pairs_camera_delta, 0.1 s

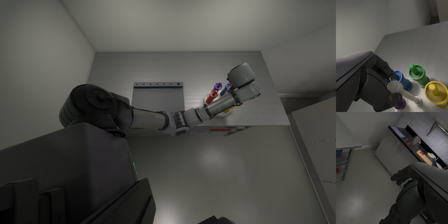R 444 418 253, 0 36 93, 93 -34 13, 96, tips 15 -12 123, 26 105 124, 5 106 125, -16 106 122, -40 102 103. L 354 -133 643, 0 37 93, -65 71 -28, 24, tips 17 -26 124, 22 -66 125, 5 -64 124, -12 -43 56, -28 -40 51. Base. Head 69 69. Camera 1613, 0 -36 -93

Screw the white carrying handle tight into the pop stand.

R: position x=+0 y=+0 z=+0 | L: position x=-1 y=+1 z=+2 rotation rx=+0.0 ry=+1.6 rz=+4.2 grip=-15 thumb thumb_x=-2 thumb_y=-29 thumb_z=-10 index index_x=-1 index_y=+16 index_z=-5 middle middle_x=+0 middle_y=+12 middle_z=-6 ring ring_x=+0 ring_y=+0 ring_z=+0 little little_x=+0 little_y=+0 little_z=+0
